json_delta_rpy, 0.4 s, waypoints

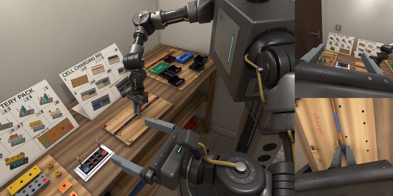R 508 -98 40, 15 17 -97, 76 -65 0, 14. L 434 400 425, 85 -52 -7, -52 -85 -5, 110. Base. Camera 370 667 759, 7 -77 -63, -99 -1 -10

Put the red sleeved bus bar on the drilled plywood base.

{"right": {"position": {"x": -12.8, "y": -43.5, "z": 39.2}, "rotation": {"roll": 1.5, "pitch": -1.3, "yaw": -0.5}}, "left": {"position": {"x": -0.3, "y": 0.0, "z": 0.2}}, "base": {"forward": 0.1, "left": 0.0, "turn_left": 0.0}}
